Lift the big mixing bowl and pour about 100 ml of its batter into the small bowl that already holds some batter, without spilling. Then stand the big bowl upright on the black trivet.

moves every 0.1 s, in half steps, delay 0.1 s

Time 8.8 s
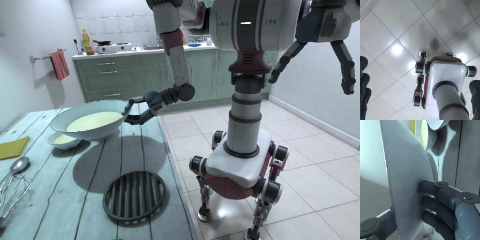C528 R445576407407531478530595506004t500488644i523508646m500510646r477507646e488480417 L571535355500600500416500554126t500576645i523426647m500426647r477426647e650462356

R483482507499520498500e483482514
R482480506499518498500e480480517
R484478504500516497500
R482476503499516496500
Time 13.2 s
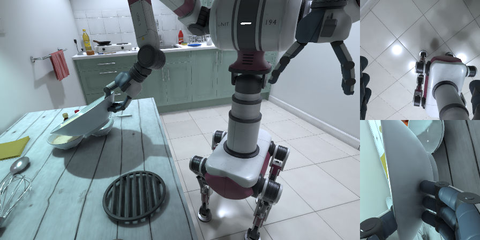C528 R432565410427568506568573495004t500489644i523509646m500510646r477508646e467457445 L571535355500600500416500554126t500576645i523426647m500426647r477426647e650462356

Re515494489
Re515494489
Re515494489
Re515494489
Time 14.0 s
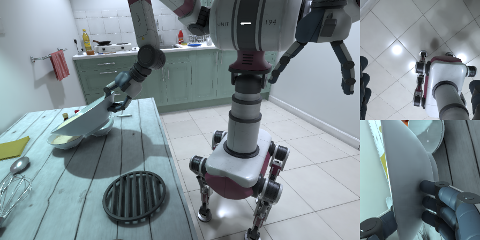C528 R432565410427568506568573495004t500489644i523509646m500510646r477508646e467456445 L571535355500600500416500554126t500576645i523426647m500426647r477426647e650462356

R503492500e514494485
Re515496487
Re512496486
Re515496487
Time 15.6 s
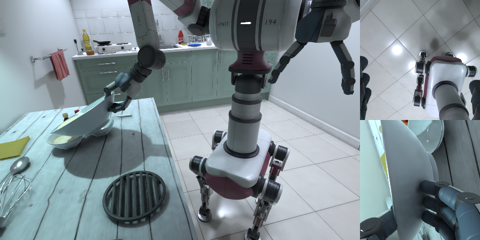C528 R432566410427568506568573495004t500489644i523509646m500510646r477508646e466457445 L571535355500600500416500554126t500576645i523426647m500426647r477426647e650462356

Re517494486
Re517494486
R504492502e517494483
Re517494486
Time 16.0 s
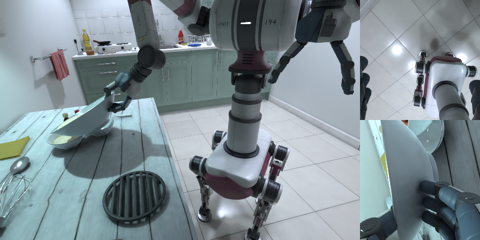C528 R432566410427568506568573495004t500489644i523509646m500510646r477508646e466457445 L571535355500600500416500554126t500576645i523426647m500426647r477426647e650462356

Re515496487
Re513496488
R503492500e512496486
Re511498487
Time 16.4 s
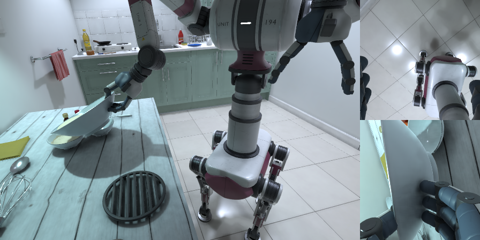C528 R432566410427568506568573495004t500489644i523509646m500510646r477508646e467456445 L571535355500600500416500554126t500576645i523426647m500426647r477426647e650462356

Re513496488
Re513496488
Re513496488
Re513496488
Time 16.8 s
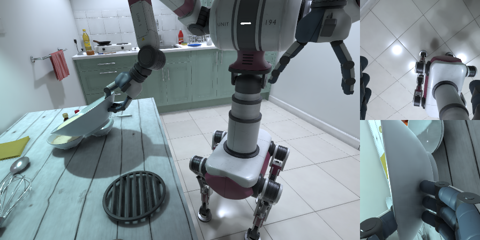C528 R432566410427568506568573495004t500489644i523509646m500510646r477508646e467457445 L571535355500600500416500554126t500576645i523426647m500426647r477426647e650462356

Re513496488
Re513496488
Re513496488
Re513496488
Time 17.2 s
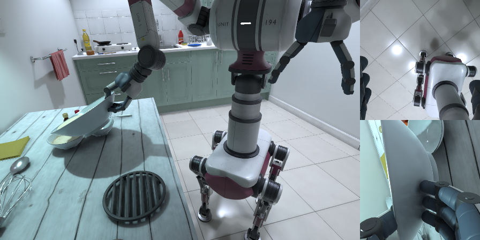C528 R432566410427568506568573495004t500489644i523509646m500510646r477508646e467457445 L571535355500600500416500554126t500576645i523426647m500426647r477426647e650462356

Re513496488
Re513496488
Re513496488
Re513496488
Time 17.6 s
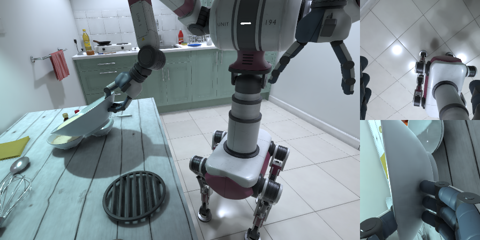C528 R432566410427568506568573495004t500489644i523509646m500510646r477508646e467457445 L571535355500600500416500554126t500576645i523426647m500426647r477426647e650462356

Re513496488
Re513496488
Re513496488
Rt500523487i500485494m500483493r500485493e513496488
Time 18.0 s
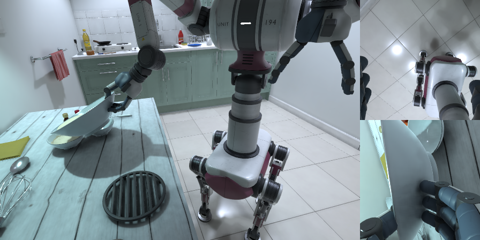C528 R432566410427568506568573495004t500489644i523509646m500510646r477508646e467457445 L571535355500600500416500554126t500576645i523426647m500426647r477426647e650462356

Re513496488
Re513496488
Re513496488
R507496500503500518500e514502478
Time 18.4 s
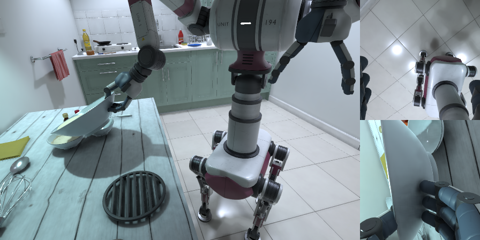C528 R432566410427568506568573495004t500489644i523509646m500510647r477508646e467457445 L571535355500600500416500554126t500576645i523426647m500426647r477426647e650462356

R512504499503500525500e525510460
R516510498504502529500e533518447
R516512498504502529500e535522443
R512508499504500526500e530518453
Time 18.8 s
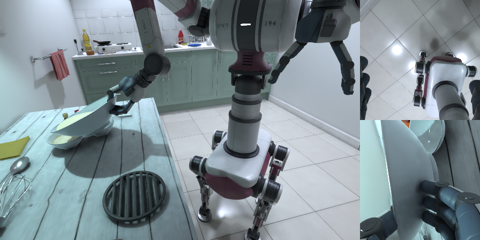C528 R434569410421561507561579496004t500489644i523509646m500510647r477508646e469460440 L571535355500600500416500554126t500576645i523426647m500426647r477426647e650462356

R508500501502500520500e523510471 Le502496499
R502492503502502513500e510494490
R496478501501502504500t500524486r500486494e501474512
R492474503500500497500e494466526
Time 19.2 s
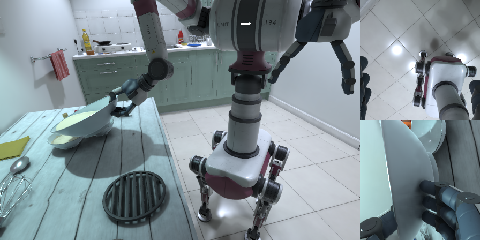C528 R434569410420559507559581496004t500489644i523509646m500511647r477508646e471462436 L571535355500600500416500554126t500576645i523426647m500426647r477426647e650462356

R488468501499500496500e491460536
R491470501499500498500e492468530
R496478501500500503500e501478514
R500484500501500509500e507486500
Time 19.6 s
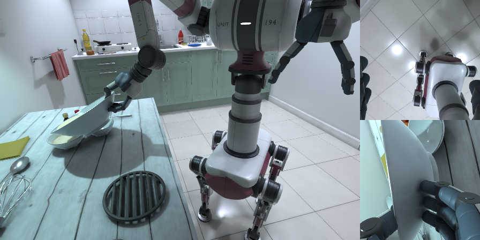C528 R432565410427568506568573495004t500489644i523509646m500511647r477508646e467457445 L571535355500600500416500554126t500576645i523426647m500426647r477426647e650462356

Re513494491
Re516494488
Re512494486
Re515494487
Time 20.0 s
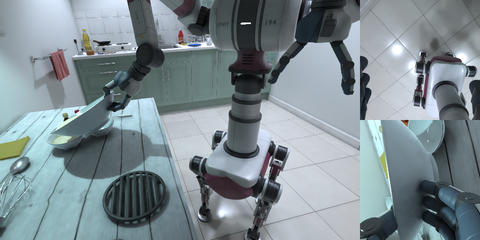C528 R432565410428569506569572496004t500489644i523509646m500511647r477508646e466456447 L571535355500600500416500554126t500576645i523426647m500426647r477426647e650462356

Re515494487
Re516494488
Re516492488
Re516492488
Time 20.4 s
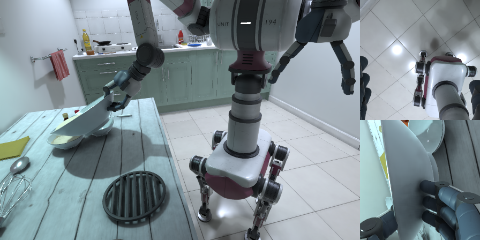C528 R432565410428569506569573495004t500489644i523509646m500511647r477508646e466456447 L571535355500600500416500554126t500576645i523426647m500426647r477426647e650462356

R503490500e516492488
Re516492488
Re516492488
R503490500e515492489
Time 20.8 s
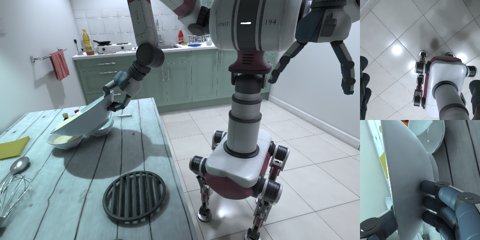C528 R432564410428569506569573495004t500489644i523509646m500511647r477508646e466456447 L571535355500600500416500554126t500576645i523426647m500426647r477426647e650462356

R503488500501502512500e515490489
Re514492492
R503490500503500510500e512492489
Re513492491
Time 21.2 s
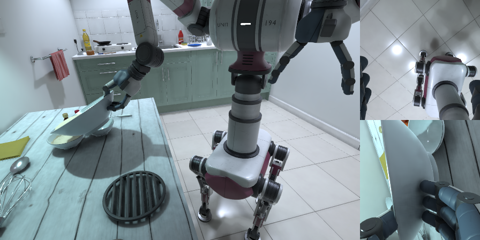C528 R431564410428569506569572495004t500489644i523509646m500511647r477508646e466455447 L571535355500600500416500554126t500576645i523426647m500426647r477426647e650462356

R503490500e512494489
Re513494488
Re515494489
Re515494489
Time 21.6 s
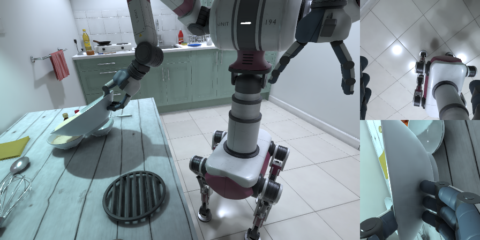C528 R431564410429570506570572496004t500489644i523509646m500511647r477508646e466455447 L571535355500600500416500554126t500576645i523426647m500426647r477426647e650462356

Re515494489
Re513494488
Re513494488
Re515494489
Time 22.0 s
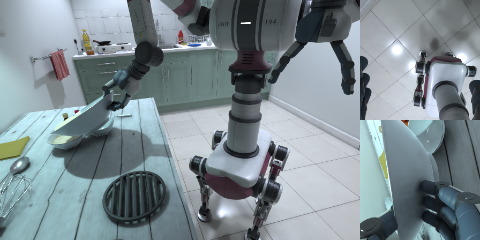C528 R431564410429570506570572496004t500489644i523509646m500511647r477508646e466455447 L571535355500600500416500554126t500576645i523426647m500426647r477426647e650462356

R503488500e513492488
Re515492489
Re515494489
Re515494487
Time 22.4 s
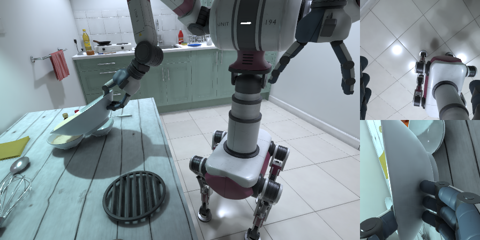C528 R431564410429570506570572496004t500489644i523509646m500511647r477508646e466455448 L571535355500600500416500554126t500576645i523426647m500426647r477426647e650462356

Re515494487
Re515494487
Re515494487
Re515494487
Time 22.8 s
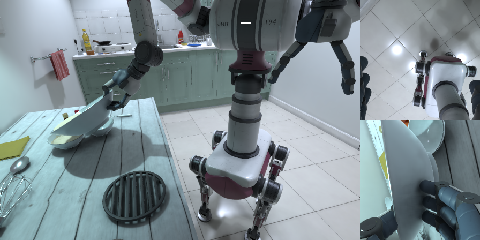C528 R431564410429570506570572496004t500489644i523509646m500511647r477508646e466455448 L571535355500600500416500554126t500576645i523426647m500426647r477426647e650462356

Re515494487
Re515494487
R504492499e514494485
Re515494487
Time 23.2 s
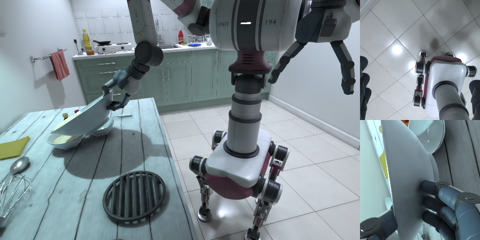C528 R431564410429570506570572496004t500489644i523509646m500511647r477508646e466455448 L571535355500600500416500554126t500576645i523426647m500426647r477426647e650462356

R504490499e514494485
R504490499e514494485
Re515496487
R504492499e514494485
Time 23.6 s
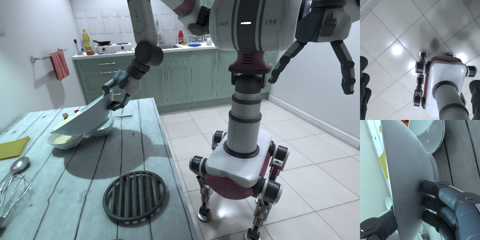C528 R431564410429570506570572496004t500489644i523509646m500511647r477508646e466455447 L571535355500600500416500554126t500576645i523426647m500426647r477426647e650462356

R503490498e516494484
Re515496487
R504490499e512496486
Re513496488
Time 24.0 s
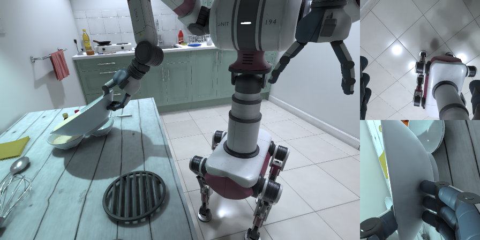C528 R431564410429570506570572496004t500489644i523509646m500511647r477508646e466455447 L571535355500600500416500554126t500576645i523426647m500426647r477426647e650462356

Re513496488
Re515494487
Re515494487
Re515494487
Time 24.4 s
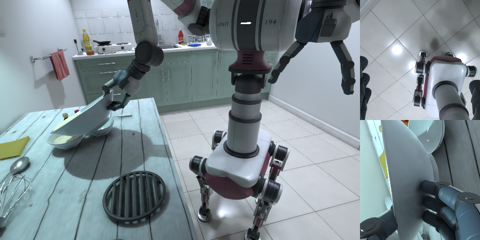C528 R432564410429570506570572496004t500489644i523509646m500511647r477508646e466455447 L571535355500600500416500554126t500576645i523426647m500426647r477426647e650462356

Re515494487
Re515494487
Re515494487
Re515494487
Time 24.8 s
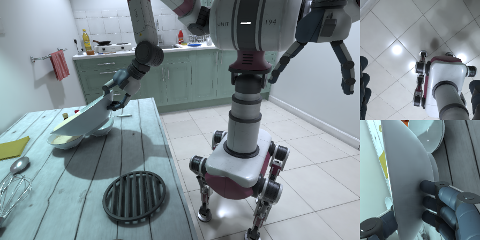C528 R432564410429570506570572496004t500489644i523509646m500511647r477508646e466455447 L571535355500600500416500554126t500576645i523426647m500426647r477426647e650462356

Re515494487
Re515494487
Re513494488
Re513494488
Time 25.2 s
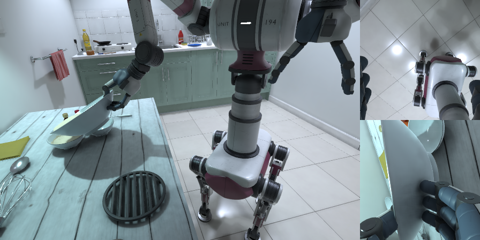C528 R432564410429570506570572496004t500489644i523509646m500511647r477508646e466455447 L571535355500600500416500554126t500576645i523426647m500426647r477426647e650462356

Re513494488
Re513494488
Re513494488
Re513494488
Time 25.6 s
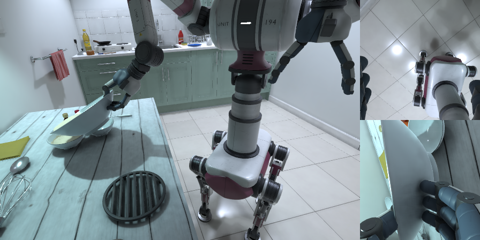C528 R432564410429570506570572496004t500489644i523509646m500511647r477508646e466455447 L571535355500600500416500554126t500576645i523426647m500426647r477426647e650462356

Re513494488
Re513494488
Re513494488
R506496501502502516500e518498477
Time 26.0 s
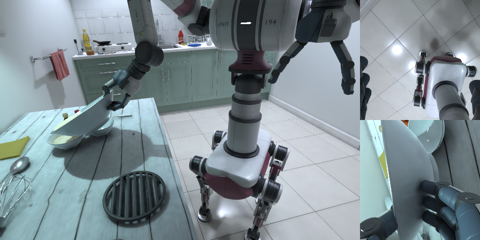C528 R432564410429570506570572496004t500489644i523509646m500511647r477508646e466455447 L571535355500600500416500554126t500576645i523426647m500426647r477426647e650462356

R512504499502502523500e527506459
R516510498504500529500e533516444
R518510497505500531500e536522440
R514506499503500528500e529518452
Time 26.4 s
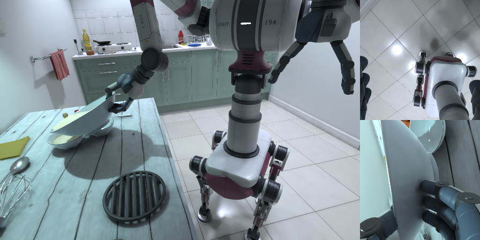C528 R433566409423564507564577496004t500489644i523509646m500511647r477508646e469457442 L571535355500600500416500554126t500576645i523426647m500426647r477426647e650462356

R508500501e521508470
R501490502501500512500e511492492
R494478502502502503500e502476513
R491470501500502497500e494466529
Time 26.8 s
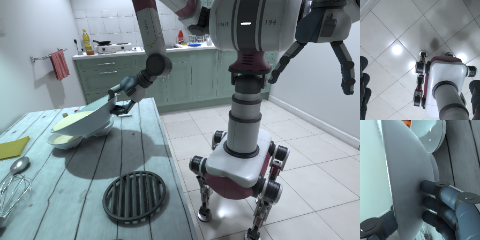C528 R434567409422562506562579496005t500489644i523509646m500511647r477508646e470460438 L571535355500600500416500554126t500576645i523426647m500426647r477426647e650462356

R488468504499500496500e490464537
R490472503499500498500e494472529
R494478502501500504500e501482514
Re512488499
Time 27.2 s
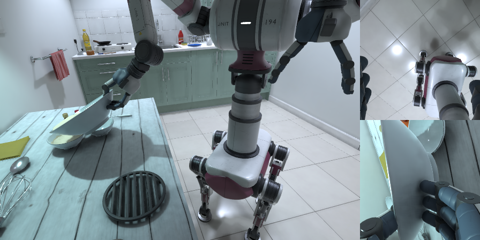C528 R431563410429570506570571495004t500489644i523509646m500511647r477508646e466454448 L571535355500600500416500554126t500576645i523426647m500426647r477426647e650462356

R503488498e512492489
Re517492486
Re515492487
R503492500e516492484
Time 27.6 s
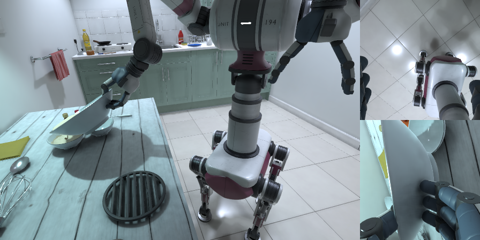C528 R431562410430571505571571495004t500489644i523509646m500511647r477508646e465454449 L571535355500600500416500554126t500576645i523426647m500426647r477426647e650462356

Re516492488
R503490500501502512500e512492489
Re512494489
Re516494488
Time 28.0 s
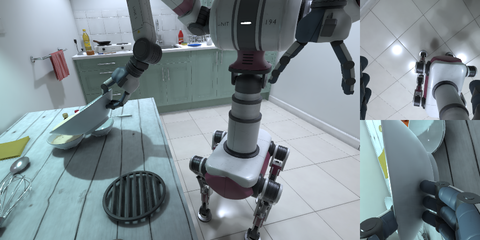C528 R431562410430571506571570495004t500489644i523509646m500511647r477508646e466454449 L571535355500600500416500554126t500576645i523426647m500426647r477426647e650462356

Re515494487
Re515492487
Re515494487
Re515494487
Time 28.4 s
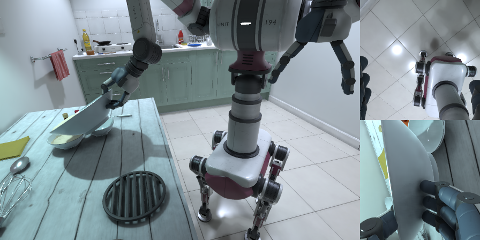C528 R431562410430571506571570495004t500489644i523509646m500511647r477508646e466454449 L571535355500600500416500554126t500576645i523426647m500426647r477426647e650462356

R504492499e514492485
Re515494487
Re514494485
Re513494488
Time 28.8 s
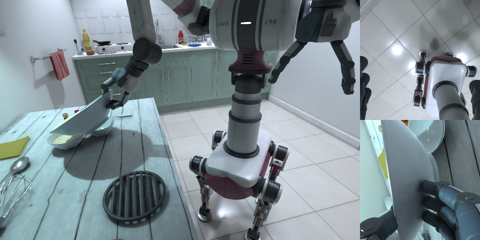C528 R431562410430571506571570495004t500489644i523509646m500511647r477508646e466454449 L571535355500600500416500554126t500576645i523426647m500426647r477426647e650462356

Re515494489
Re515492489
R504488499e512492489
R503490498e513490488
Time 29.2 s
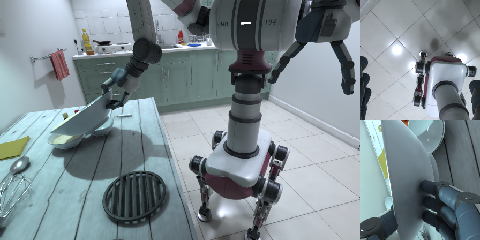C528 R431562410430571506571570495004t500489644i523509646m500511647r477508646e466454449 L571535355500600500416500554126t500576645i523426647m500426647r477426647e650462356

Re512494486
Re515494489
R503490500503500510500e515492487
Re515492489
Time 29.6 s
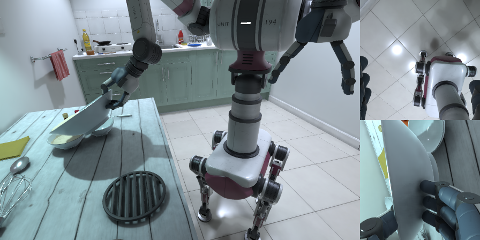C528 R431562409430571506571570495004t500489644i523509646m500511647r477508646e465454449 L571535355500600500416500554126t500576645i523426647m500426647r477426647e650462356

Re515494489
Re513496488
Re513496488
Re513496488
